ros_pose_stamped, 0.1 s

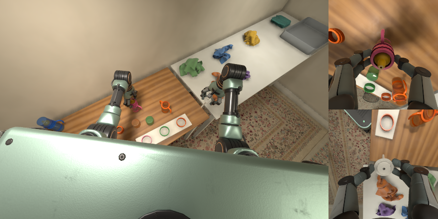R 503 -201 233, 0 13 -99, 64 76 9, 37, tips 0 -27 145, 12 27 147, -12 27 146. L 496 271 119, -6 0 -100, 95 -29 -6, 47, tips 0 32 145, 12 -32 146, -12 -33 146. Base. Camera 115 8 874, 42 5 -91, 12 -99 0
right_pose: {position: {x: 0.5028, y: -0.2010, z: 0.2331}, orientation: {x: -0.340, y: -0.938, z: -0.059, w: 0.023}}
right_gripper: {position: 0.0365}
right_thumb: {thumb_x: 0.0000, thumb_y: -0.0270, thumb_z: 0.1452}
right_index: {index_x: 0.0115, index_y: 0.0267, index_z: 0.1466}
right_middle: {middle_x: -0.0115, middle_y: 0.0265, middle_z: 0.1460}
left_pose: {position: {x: 0.4956, y: 0.2706, z: 0.1189}, orientation: {x: -0.804, y: -0.595, z: 0.023, w: 0.019}}
left_gripper: {position: 0.0471}
left_thumb: {thumb_x: 0.0000, thumb_y: 0.0317, thumb_z: 0.1449}
left_index: {index_x: 0.0115, index_y: -0.0323, index_z: 0.1462}
left_middle: {middle_x: -0.0115, middle_y: -0.0327, middle_z: 0.1463}
base: {forward: 0.0000, left: 0.0000, turn_left: 0.000}

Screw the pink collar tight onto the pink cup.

right_pose: {position: {x: 0.5022, y: -0.2010, z: 0.2335}, orientation: {x: -0.340, y: -0.938, z: -0.059, w: 0.023}}
right_gripper: {position: 0.0219}
right_thumb: {thumb_x: 0.0000, thumb_y: -0.0143, thumb_z: 0.1417}
right_index: {index_x: 0.0115, index_y: 0.0164, index_z: 0.1441}
right_middle: {middle_x: -0.0115, middle_y: 0.0166, middle_z: 0.1432}
left_pose: {position: {x: 0.4948, y: 0.2705, z: 0.1165}, orientation: {x: -0.804, y: -0.595, z: 0.006, w: 0.007}}
left_gripper: {position: 0.0326}
left_thumb: {thumb_x: 0.0000, thumb_y: 0.0110, thumb_z: 0.1385}
left_index: {index_x: 0.0115, index_y: -0.0143, index_z: 0.1422}
left_middle: {middle_x: -0.0115, middle_y: -0.0147, middle_z: 0.1423}
